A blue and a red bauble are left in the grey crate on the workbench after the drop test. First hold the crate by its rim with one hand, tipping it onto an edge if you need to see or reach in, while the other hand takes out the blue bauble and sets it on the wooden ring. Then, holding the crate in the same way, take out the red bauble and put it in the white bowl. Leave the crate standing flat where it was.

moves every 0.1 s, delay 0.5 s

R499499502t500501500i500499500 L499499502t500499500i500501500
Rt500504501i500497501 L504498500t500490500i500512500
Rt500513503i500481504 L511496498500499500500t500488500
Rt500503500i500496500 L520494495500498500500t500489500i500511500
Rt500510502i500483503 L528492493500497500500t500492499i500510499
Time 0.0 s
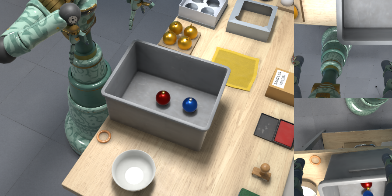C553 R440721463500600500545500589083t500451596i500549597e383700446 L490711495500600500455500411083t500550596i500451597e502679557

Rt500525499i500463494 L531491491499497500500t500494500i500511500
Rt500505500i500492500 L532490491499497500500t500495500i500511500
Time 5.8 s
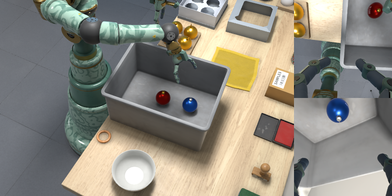C553 R535737450540587470571492570078t500455596i500544597e454693461 L511708489500600500461500408028t500520596i500481597e498680549

R499519501e503531500 L499520502e502523498
R499519502e503531500 L499519502e502523498
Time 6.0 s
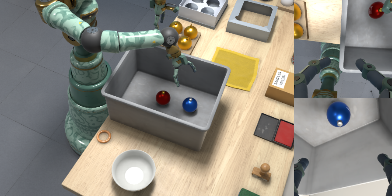C553 R535742450540587470571492570078t500455596i500544597e454702460 L511713489500600500461500408028t500520596i500481597e499685549

R499519502e503532500 L499519502e502524498
R499519502e504533500 L499520502e503525498
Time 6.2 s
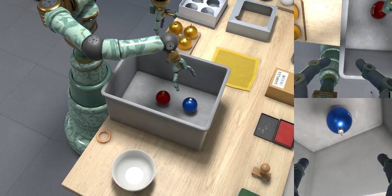C553 R535748450540587470571492570078t500455596i500544597e454711459 L511719489500600500461500408028t500520596i500481597e500691549

R498517502e504533501 L499518502e502523498
R499511502e504528502 L499512502e501517498
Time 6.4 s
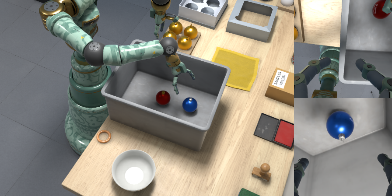C553 R535752450540587470571492570078t500455596i500544597e455718458 L511723489499600500461500408028t500520596i500481597e501696549

R500500500500500500500 L500503501
hold
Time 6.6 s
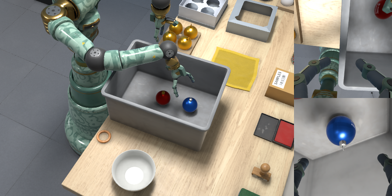C553 R535757450540587470571492570078t500455596i500544597e455724458 L511728489499600500461500408028t500520596i500481597e501700549

hold
hold
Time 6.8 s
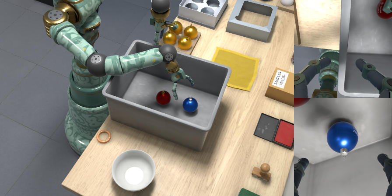C553 R535760450540586470571491570078t500455596i500544597e455731458 L511732489499600500461500408028t500520596i500481597e502706549

hold
hold
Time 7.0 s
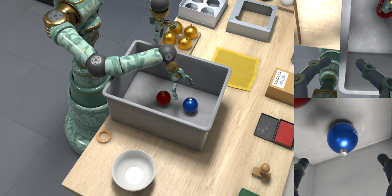C553 R535760450540587470571492570078t500455596i500544597e455732458 L510730489500600500461500408028t500520596i500481597e502706549

R499499502e502492501
Re500482500
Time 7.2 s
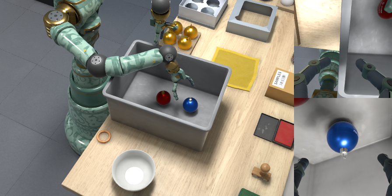C553 R535760450540586470571491570078t500455596i500544597e455732458 L511732489499600500461500408028t500520596i500481597e502707549

Re501476501
Re501477503 Le499501499
Re502478504 Le499500498
Re502480506
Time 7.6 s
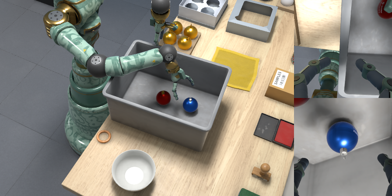C553 R535760450540586470571491570078t500455596i500544597e455732458 L511732489499600500461500408028t500520596i500481597e502707549

R499500502e503480508
Re505480510
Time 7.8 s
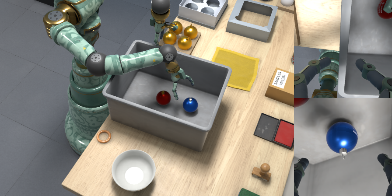C553 R535760450540586470571492570078t500455596i500544597e455728457 L511732489499600500461500408028t500520596i500481597e502707549

Re506480512
R498499501e506481513
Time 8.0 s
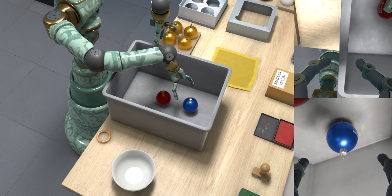C553 R535760450540586470571491570078t500455596i500544597e454723457 L511732489499600500461500408028t500520596i500481597e502707549

Re506483514
hold
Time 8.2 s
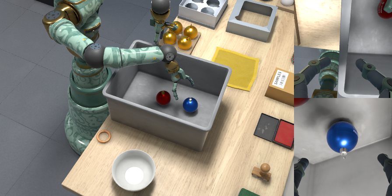C553 R535760450540586470571491570078t500455596i500544597e454718458 L511732489499600500461500408028t500520596i500481597e502706549

Re504497506
hold
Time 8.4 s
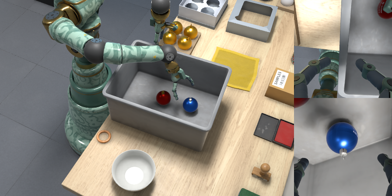C553 R535760450540586470571491570078t500455596i500544597e455714460 L511732489499600500461500408028t500520596i500481597e502706549

hold
hold
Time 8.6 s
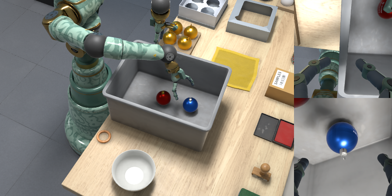C553 R535760450540586470571491570078t500455596i500544597e456709462 L511732489499600500461500408028t500520596i500481597e502707549

R502507499t500503501i500497501 L500508501
R505514497t500508502i500490502e507521498 L502517500t500495500i500505500
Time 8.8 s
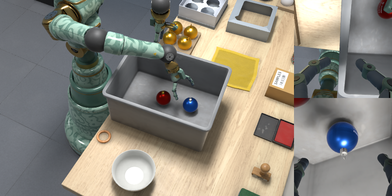C553 R535760450541586470571491570078t500455596i500544597e456706464 L511732489499600500461500408028t500520596i500481597e502706549

R507519495t500503501i500497501e510527498 L503520499
R507521494t500506501i500491501e510530499 L501517499t500495500i500505500
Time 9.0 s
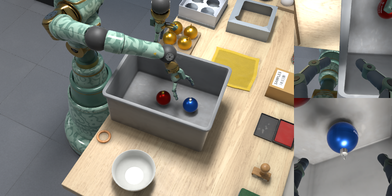C553 R535760450541586470571491570078t500455596i500544597e456705465 L511732489499600500461500408028t500520596i500481597e502706549

R508522494t500509501i500486501e512531503 L500510501500500499500t500495500i500505500
R507522494t500500499i500501498e512530506 Lt500495500i500505500e500502499
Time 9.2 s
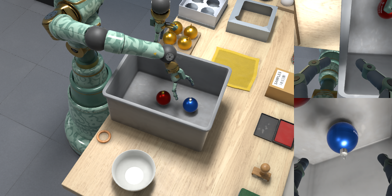C553 R535760450540586470571491570078t500455596i500544597e456705465 L511732489499600500461500408028t500520596i500481597e502706549

R506518496500500500500t500499499i500501499 L499500502t500495500i500505500
R504514497t500504499i500495499 Lt500495500i500505500
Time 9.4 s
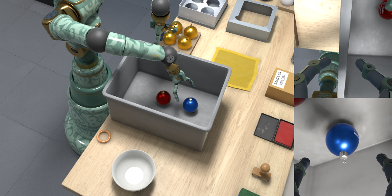C553 R537763449540586470571491570073t500458597i500542598e458709465 L511736489499600500461500408026t500519596i500482597e503708550

R502508499t500498499i500504499 Lt500500499
Rt500498499 Lt500495498i500507497
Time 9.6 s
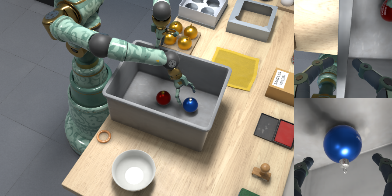C553 R538768447540586470571491570067t500460598i500538598e459714464 L512740488499600500461500408019t500515596i500485597e504710550

Lt500491496i500513494
Rt500506500i500498499 Lt500487495i500517491
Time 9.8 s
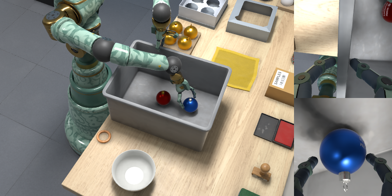C553 R540773446540586470571492570055t500466598i500531599e461720465 L512741488500600500461500408014t500512596i500488597e504711550

Lt500488495i500516492
Li500516492
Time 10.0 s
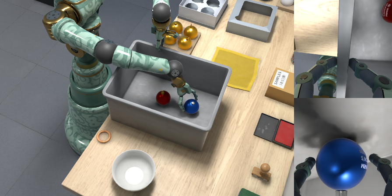C553 R542776445540587470571491570059t500464597i500534598e463723466 L512741488500600500461500408011t500511597i500489597e504711550

Ri500495500
Rt500500499
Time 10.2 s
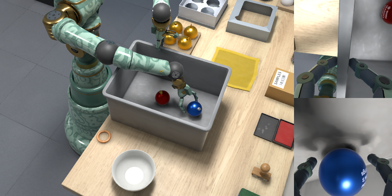C553 R542777444540587470571491570061t500463597i500535598e463724466 L512741488500600500461500408010t500511596i500490597e504711550

Rt500500499
Rt500501500i500498500
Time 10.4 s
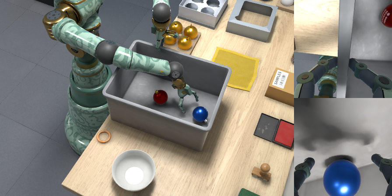C553 R542777444540587470571491570063t500463596i500537597e463724467 L512741488500600500461500408008t500510596i500491597e504711550

Rt500503501i500492500
Rt500501500i500499500
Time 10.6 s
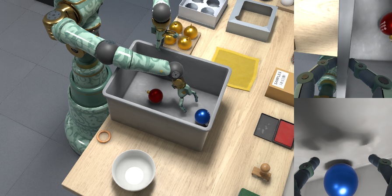C553 R542777444540587470571491570054t500468597i500534597e463724466 L512741488500600500461500408008t500510596i500491597e504711550

Rt500503500i500493500
Rt500499500i500503500
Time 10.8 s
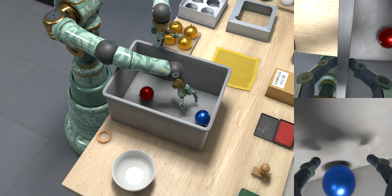C553 R542777444540587470571491570051t500469596i500531597e463724466 L512741488500600500461500408008t500510596i500491597e504711550

Rt500499500
Rt500499500
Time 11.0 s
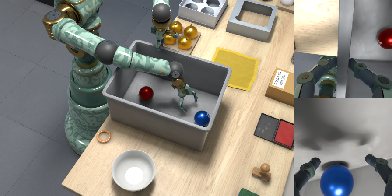C553 R542777444540587470571491570050t500469596i500530597e463724466 L512741488500600500461500408008t500510596i500491597e504711550

hold
hold
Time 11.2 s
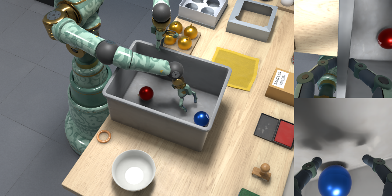C553 R542777444540587470571491570045t500471597i500526597e463724466 L512741488500600500461500408008t500510596i500491597e504711550

R495493502498497499500t500494500i500506500 L498499502t500485492i500521488
R490486503496494498500t500485500i500515500 L496499503500499500500t500476484i500532474
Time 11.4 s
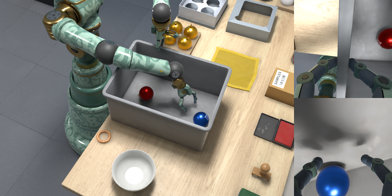C553 R542777444540587470571491570043t500471596i500525597e463724466 L512741488500600500461500408008t500510596i500491597e504711550

R485479503494490497500e480485481 L493499504t500470474i500537459
R482474504493487496500 L490499505500499500500i500537459
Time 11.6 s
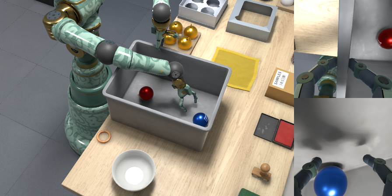C553 R542777444540587470571491570047t500470596i500528597e463724466 L512741488500600500461500408008t500510596i500491597e504711550

R480472505492485496500 L488499506500498500500
R481474505492486496500 L487499508499497500500t500471476
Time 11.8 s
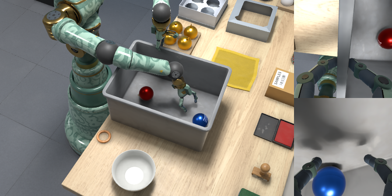C553 R542777444540587470571491570048t500470596i500529597e463724466 L512741488500600500461500408008t500510596i500491597e504711550

R486480504494489497500i500501500 L486498508499497500500
R490486503496492498500 L486498508500498500500
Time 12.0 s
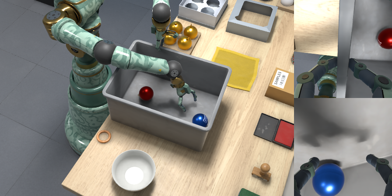C553 R541775445543585469568492573058t500465597i500534597e461721464 L512741488500600500462500408007t500509596i500491596e504711550

R495492502 L486499508500498500500
R498496502 L485499508500498500500
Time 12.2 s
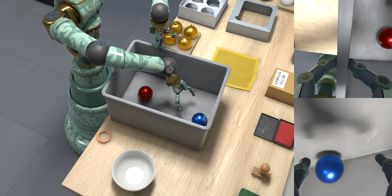C553 R537769445548582469560494579075t500456596i500542597e455717459 L510741489500600500462500407006t500508595i500491596e504711551

L486498507500497500500
L487498507
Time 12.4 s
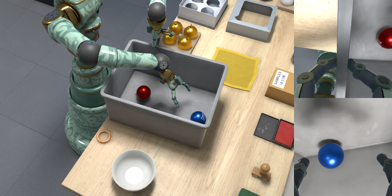C553 R533764446553579470551498586077t500456596i500543597e449713455 L507741490500600500464500407006t500508595i500491596e505710552

L488499506500498500500
L490499506
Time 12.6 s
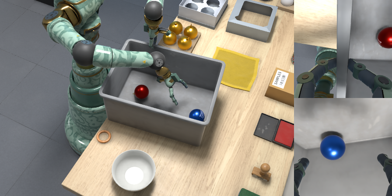C553 R531761446556577471546500589078t500455596i500544597e446711453 L505741491500600500466500406006t500508595i500491596e506710554

L492498505499499500500
L495498504
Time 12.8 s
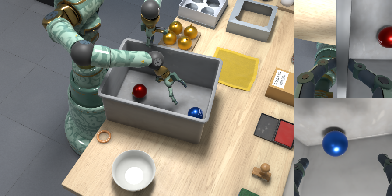C553 R531760446557577471545500589078t500455596i500544597e445711453 L502741493500600500467500406006t500508595i500491596e506710555

L497499503
hold
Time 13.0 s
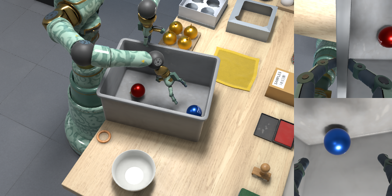C553 R531760446557577471545500589078t500455596i500544597e445711453 L499741494500600500469500405006t500508595i500491596e506710555

hold
hold
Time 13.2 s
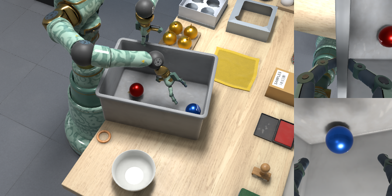C553 R531760446557577471545500589078t500455596i500544597e445711453 L497741494500600501470501404006t500508595i500491596e507709556

hold
L500498501
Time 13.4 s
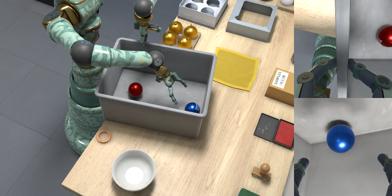C553 R531760446557577471545500589078t500455596i500544597e445711453 L496741495500600500471500404006t500508595i500491596e507709556

L500498501500500500500
hold
hold
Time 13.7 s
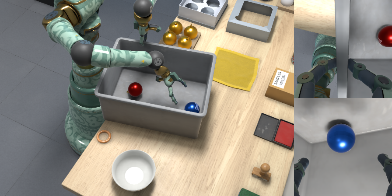C553 R531760446557577471545500589078t500455596i500544597e445711453 L496741495500600500471500404006t500508595i500491596e507709556

Re503495504
Re505490507
Re508485511
Re508484513
Re508484514
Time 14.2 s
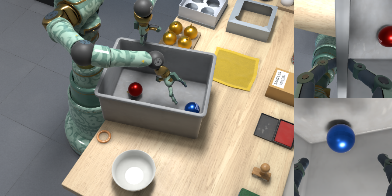C553 R531760446557577471545500589078t500455596i500544597e445711453 L496741495500600500471500404006t500508595i500491596e507709556

Re508488512
R498499501
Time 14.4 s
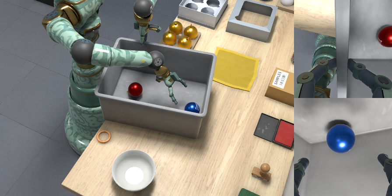C553 R531760446557577471545500589078t500455596i500544597e445710454 L496741495500600500471500404006t500508595i500491596e507709556

hold
hold
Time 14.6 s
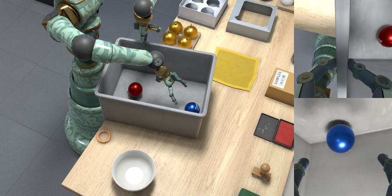C553 R531760446557577471545500589078t500455596i500544597e446706456 L496741495500600500471500404006t500508595i500491596e507709556

Lt500472477i500537458
hold
